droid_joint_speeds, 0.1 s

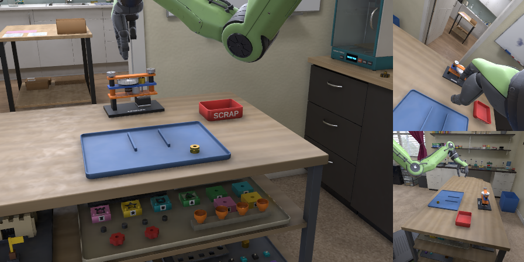R joints 28 29 94 -97 45, 569 -413 1076, 0 0 -100, 60 -80 0, 21, tips 15 22 125, 15 71 125, 6 44 75, -10 40 66. Torso joints 849. Base. Camera 59 454 1245, 32 -88 -36, -94 -35 -1

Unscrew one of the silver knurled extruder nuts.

[0.03, -0.02, -0.02, -0.02, -0.03, 0.78, 0.000, 0.000, 0.000, 0.000, 0.000, 0.000, 0.000, 0.000, 0.000, 0.000, 0.000, 0.000, 0.000, 0.202, -0.004, -0.50]
